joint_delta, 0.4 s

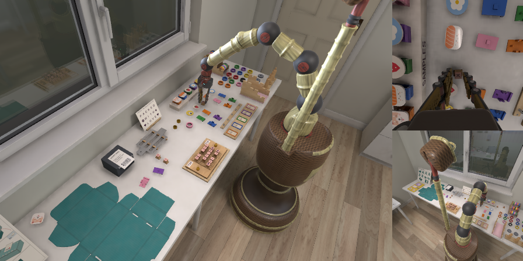R joints -20 26 33 79 0 43 82, 618 212 42, -1 -1 -100, -89 -46 1, 27. Torso joints 123. Base. Camera -306 1141 1085, 50 -48 -72, -64 -77 7

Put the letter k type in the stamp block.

R500504503500500493498485 B500500500
